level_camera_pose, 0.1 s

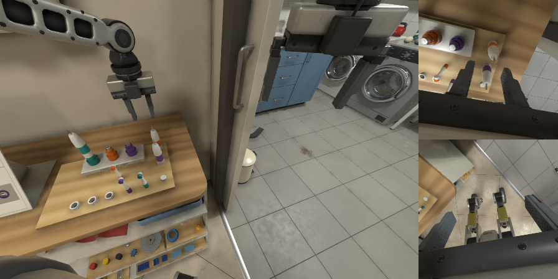R 162 134 245, 0 100 0, 98 0 -22, 110. L -210 284 406, -1 100 0, 94 1 33, 43. Base. Camera 1302, 0 70 71, 100 0 0
R541533311500600500598500478110 L448571352499600500594501533043 B500500500

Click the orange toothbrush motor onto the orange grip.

L450577353500600500594500533043
